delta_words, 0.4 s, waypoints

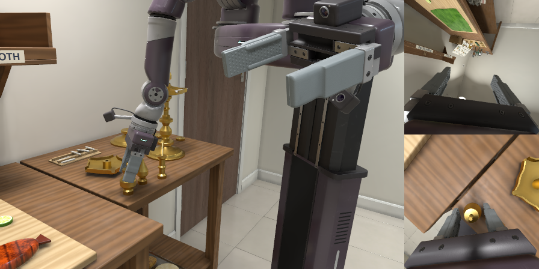R -182 343 790, -30 95 -12, -35 1 94, 54. L 60 27 317, -86 31 -41, 47 13 -88, 94. Base. Camera 403, 1 28 96, 100 -5 0

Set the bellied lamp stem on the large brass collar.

R down 29 tipaway 0 L right 0
